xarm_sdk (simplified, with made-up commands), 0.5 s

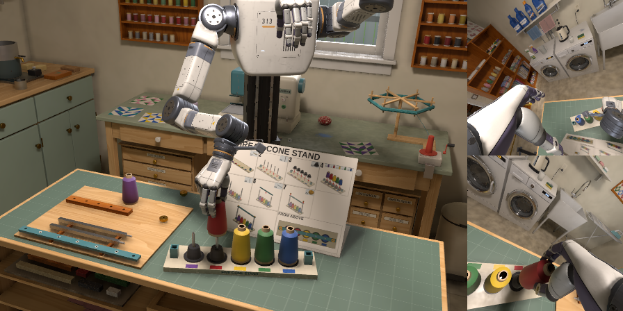R 610 -277 184, 1 0 -100, 77 -64 0, 40, tips 15 17 124, 24 73 125, 6 72 125, -10 42 56, -22 42 51. L 557 -96 635, 0 0 -100, -100 0 0, 96, tips 15 12 123, 21 -106 124, 4 -106 125, -13 -107 122, -28 -104 102. Base. Camera 1734 -419 840, -90 15 -40, 16 99 2
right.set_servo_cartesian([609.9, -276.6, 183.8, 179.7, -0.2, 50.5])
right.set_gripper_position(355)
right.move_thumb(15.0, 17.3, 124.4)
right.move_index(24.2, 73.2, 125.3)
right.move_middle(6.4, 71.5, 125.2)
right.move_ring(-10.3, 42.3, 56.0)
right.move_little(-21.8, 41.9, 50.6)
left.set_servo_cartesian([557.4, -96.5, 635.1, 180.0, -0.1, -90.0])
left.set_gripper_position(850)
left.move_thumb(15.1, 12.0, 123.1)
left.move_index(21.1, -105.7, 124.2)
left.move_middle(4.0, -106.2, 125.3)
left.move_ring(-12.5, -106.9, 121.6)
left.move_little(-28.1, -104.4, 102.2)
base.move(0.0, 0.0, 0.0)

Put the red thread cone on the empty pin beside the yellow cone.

right.set_servo_cartesian([611.4, -276.2, 159.9, 179.7, -0.2, 50.6])
right.set_gripper_position(226)
right.move_thumb(17.3, 35.8, 121.4)
right.move_index(22.9, 64.1, 124.2)
right.move_middle(6.3, 63.4, 122.9)
right.move_ring(-10.6, 42.5, 55.8)
right.move_little(-21.4, 41.9, 50.5)
left.set_servo_cartesian([557.4, -96.2, 635.1, 180.0, -0.1, -90.0])
